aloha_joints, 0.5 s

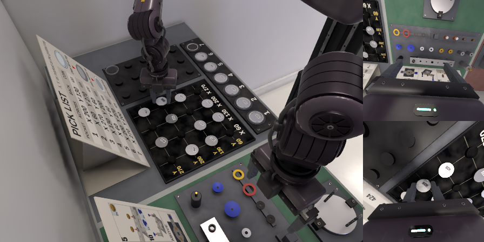R joints 64 43 -105 87 -56 -17 74, 425 -218 37, 0 0 -100, -84 54 0, 39. L joints 102 62 -117 113 -73 -2 139, 418 286 236, 0 0 -100, 0 100 0, 110. Torso joints 945. Base. Camera 658 396 742, -28 -55 -79, -88 47 -2
[1.772, 1.088, -2.039, 1.977, -1.266, -0.028, 2.434, 1.00, 1.115, 0.745, -1.832, 1.520, -0.971, -0.302, 1.293, 0.35, 0.945, 0.000, 0.000, 0.000]

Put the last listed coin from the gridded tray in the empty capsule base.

[1.772, 1.089, -2.039, 1.977, -1.266, -0.028, 2.433, 1.00, 1.121, 1.063, -1.880, 1.813, -0.915, -0.369, 1.293, 0.30, 0.945, 0.000, 0.000, 0.000]
